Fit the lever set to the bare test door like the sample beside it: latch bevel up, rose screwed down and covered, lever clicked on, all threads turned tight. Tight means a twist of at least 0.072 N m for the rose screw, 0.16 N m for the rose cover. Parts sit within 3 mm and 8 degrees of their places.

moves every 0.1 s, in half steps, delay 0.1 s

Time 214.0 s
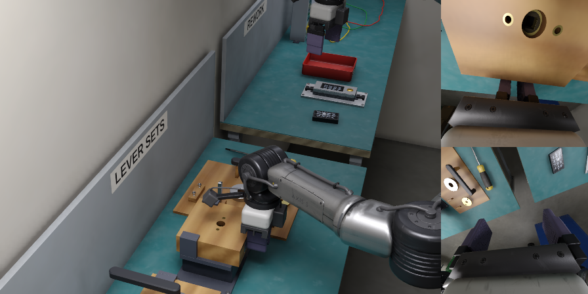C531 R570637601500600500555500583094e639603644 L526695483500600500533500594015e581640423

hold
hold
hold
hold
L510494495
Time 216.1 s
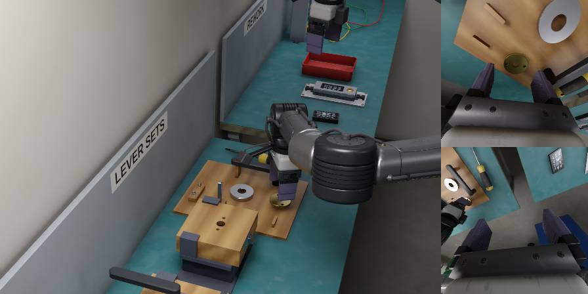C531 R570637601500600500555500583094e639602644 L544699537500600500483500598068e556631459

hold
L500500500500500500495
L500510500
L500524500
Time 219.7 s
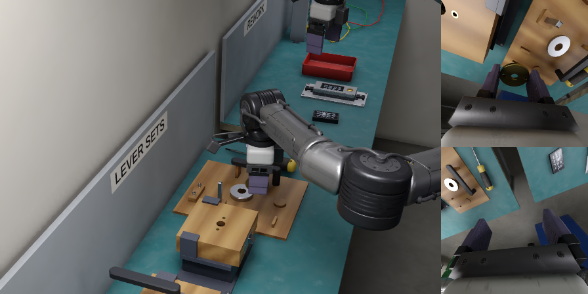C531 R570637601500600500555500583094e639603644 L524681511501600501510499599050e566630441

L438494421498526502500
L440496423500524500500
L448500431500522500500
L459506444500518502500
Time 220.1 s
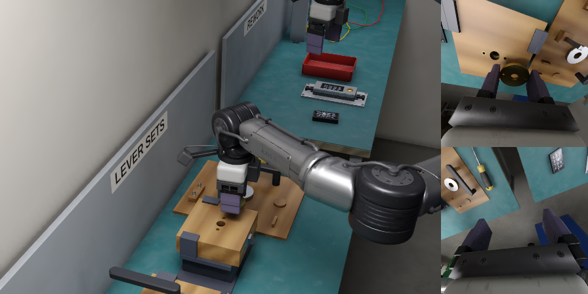C531 R570637601500600500555500583094e639603644 L511680494500600501528499596050e569633436

L474518465498510502500
L487526485498504500500
L496520496500502500500
hold
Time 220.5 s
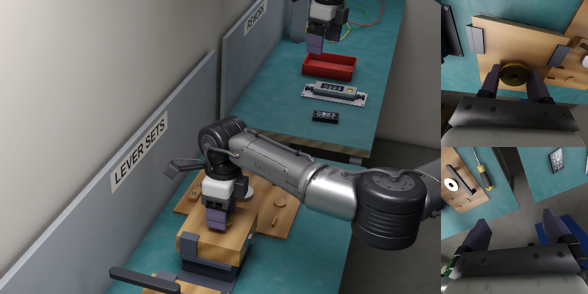C531 R570637601500600500555500583094e639603644 L507685490500600500533500594050e569634436

hold
hold
L500504500
L500510500
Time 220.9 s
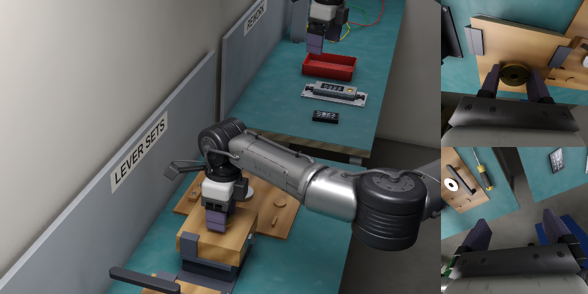C531 R570637601500600500555500583094e639603644 L507685490500600500533500594050e569634436

L500512500
L500508500500500500510
hold
L500500500
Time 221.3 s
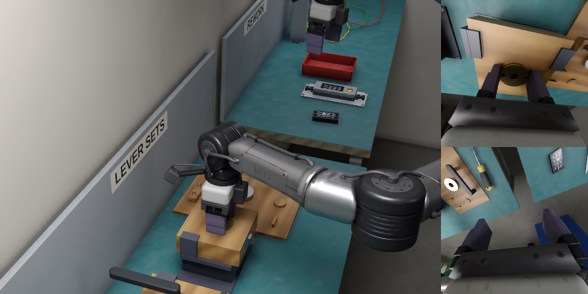C531 R570637601500600500555500583094e639603644 L507687490500600500533500594050e569635436

hold
hold
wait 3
L500478502
L498460506500500500462e496484506
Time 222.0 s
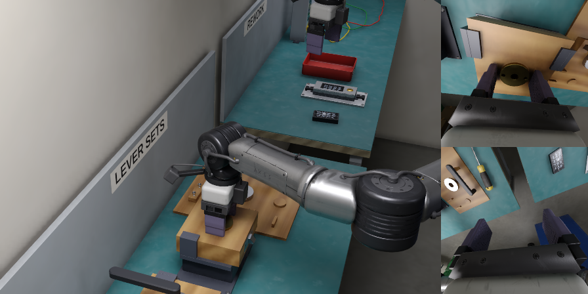C531 R570637601500600500555500583094e639603644 L508686490500600500533500594060e569634436

L490462533e483476525
L481476561
L474488584
L471496596500502500500
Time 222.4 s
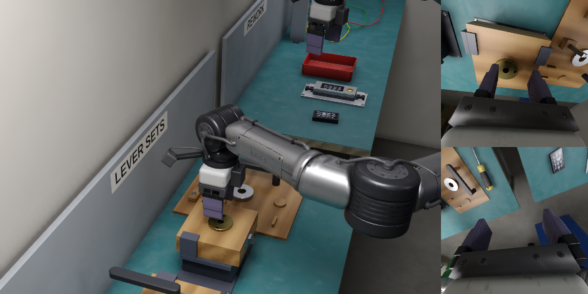C531 R570637601500600500555500583094e639603644 L506680496500600500533500594050e566630441

L471500600
L469500600
L469500600e463488594
L471504598e469492594
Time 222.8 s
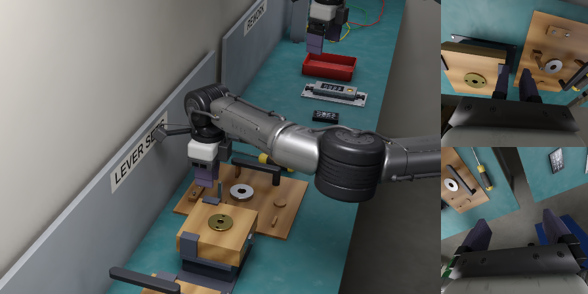C531 R570637601500600500555500583094e639603644 L498679520500600500534500594022e554627464

L473518592e473502594
L476538579
L487564549
L495580520
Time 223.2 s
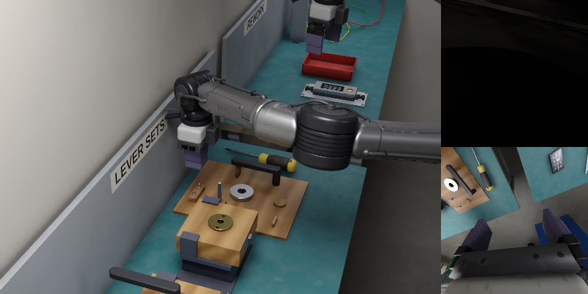C531 R570637601500600500555500583094e639603644 L493685539500600500534500594022e550630482

L498572502
L500550500
L498526500
hold
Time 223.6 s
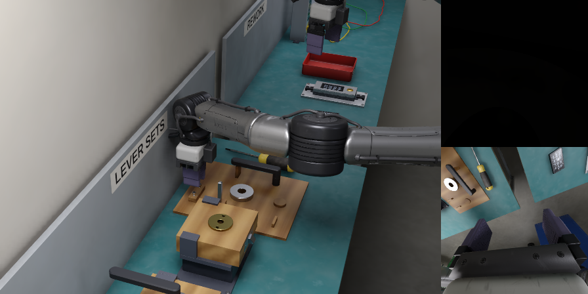C531 R570637601500600500555500583094e639603644 L493698540500600500534500594022e549636483

hold
hold
L500518500500502500500
L500536500e498508508
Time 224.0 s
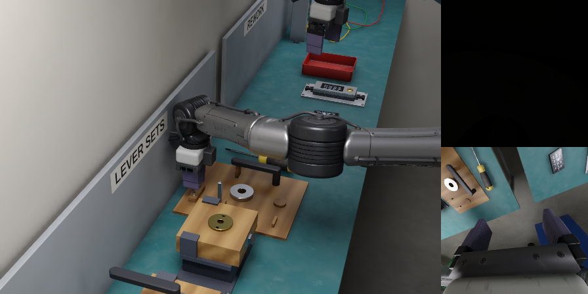C531 R570637601500600500555500583094e639603644 L492700540500600500534500594022e549637483

L500536500e498510508
L500522500
L500512498
hold
